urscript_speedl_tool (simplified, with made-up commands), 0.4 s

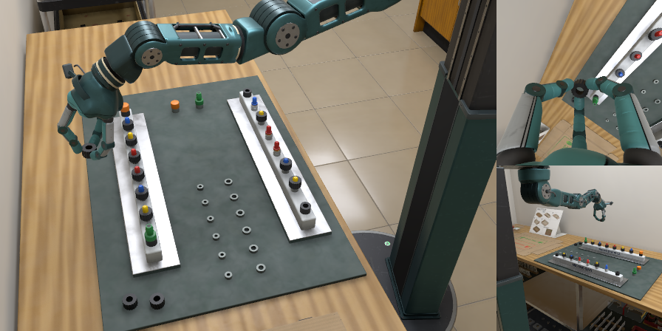R -308 689 842, -28 96 -9, 91 29 28, 23, tips 0 -19 152, 18 10 152, -17 10 152. Base. Camera 1804, 0 66 75, 100 0 0

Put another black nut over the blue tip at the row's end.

speedl(in_tool([0.033, 0.045, -0.011, 0.00, 0.01, 0.02]), a=5)
rq_move(241)
set_thumb([0.000, 0.000, 0.000])
set_index([0.000, 0.000, 0.000])
set_middle([0.000, 0.000, 0.000])
set_base([0.000, 0.000, 0.000])
